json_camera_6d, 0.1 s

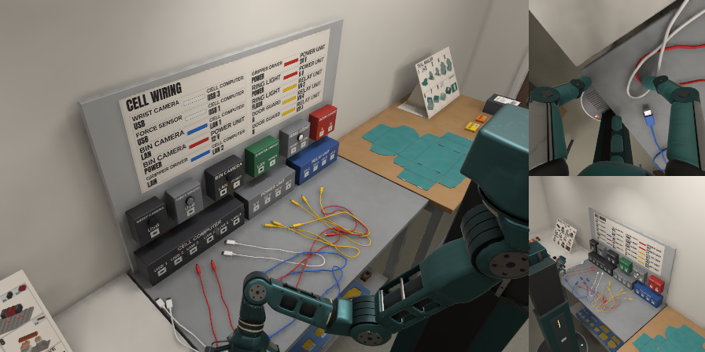R -37 482 939, -1 79 61, 26 -59 77, 84, tips 0 -51 153, 43 25 153, -44 25 153. Base. Camera 976, 1 -79 -61
{"arm": {"position": [-0.037, 0.482, 0.939], "rotation": [-0.966, -0.164, 0.200, 0.259, -0.589, 0.765], "gripper": 0.084, "thumb": [0.000, -0.051, 0.153], "index": [0.043, 0.025, 0.153], "middle": [-0.044, 0.025, 0.153]}, "base": [0.000, 0.000, 0.000]}

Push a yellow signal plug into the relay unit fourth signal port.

{"arm": {"position": [-0.041, 0.464, 0.932], "rotation": [-0.966, -0.166, 0.199, 0.259, -0.589, 0.766], "gripper": 0.085, "thumb": [0.000, -0.051, 0.153], "index": [0.044, 0.026, 0.153], "middle": [-0.044, 0.025, 0.153]}, "base": [0.000, 0.000, 0.000]}
